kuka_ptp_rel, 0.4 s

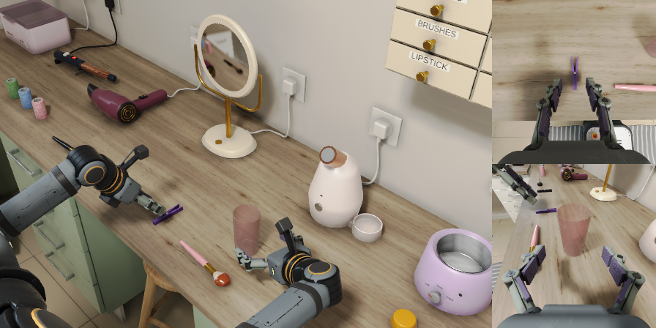R joints 29 -2 54 67 -73 90, 615 9 68, 23 90 -38, 97 -25 0, 98. L joints -5 19 113 15 -72 8, 526 282 67, 58 0 -82, 1 -100 0, 44. Torso joints 726. Camera 40 -538 902, 55 57 -61, 71 -70 -1

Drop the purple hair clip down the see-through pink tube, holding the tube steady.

R: PTP_REL {A1 3.86, A2 -3.84, A3 -9.41, A4 -1.00, A5 5.38, A6 -4.46}
R: GRIP(80.0)
L: PTP_REL {A1 0.78, A2 -2.60, A3 -6.11, A4 -1.11, A5 4.89, A6 -3.07}
L: GRIP(32.2)
